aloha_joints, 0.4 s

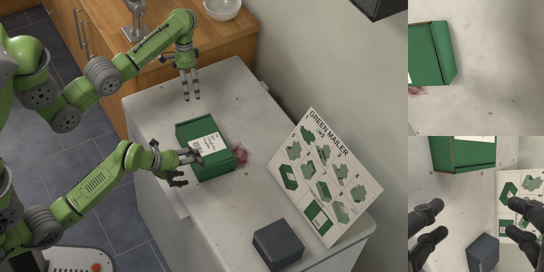R joints -40 -29 88 55 11 -79 37, 537 128 161, 67 33 -66, 60 29 75, 69, tips 19 -42 147, 18 43 147, -18 43 146, -18 -43 147. L joints 39 19 80 12 70 -150 -46, 496 487 169, 5 -13 -99, -30 94 -14, 126, tips 18 94 133, 18 -94 134, -18 -94 134, -18 94 134. Torso joints 702. Base. Camera 595 -882 1623, -1 62 -79, 100 5 2
[0.674, 0.339, 1.391, 0.213, 1.221, -2.614, -0.801, 1.00, 0.018, 0.094, 0.133, 0.018, -0.094, 0.134, -0.018, -0.094, 0.134, -0.018, 0.094, 0.134, -0.701, -0.505, 1.538, 0.964, 0.192, -1.383, 0.638, 0.55, 0.019, -0.042, 0.147, 0.018, 0.043, 0.147, -0.018, 0.043, 0.146, -0.018, -0.043, 0.147, 0.702, 0.000, 0.000, 0.000]

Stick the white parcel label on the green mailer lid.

[0.693, 0.354, 1.405, 0.195, 1.255, -2.658, -0.783, 1.00, 0.018, 0.094, 0.133, 0.018, -0.093, 0.134, -0.018, -0.094, 0.134, -0.018, 0.094, 0.134, -0.683, -0.516, 1.546, 1.003, 0.223, -1.429, 0.631, 0.55, 0.019, -0.043, 0.147, 0.018, 0.043, 0.147, -0.018, 0.043, 0.146, -0.018, -0.043, 0.147, 0.702, 0.000, 0.000, 0.000]
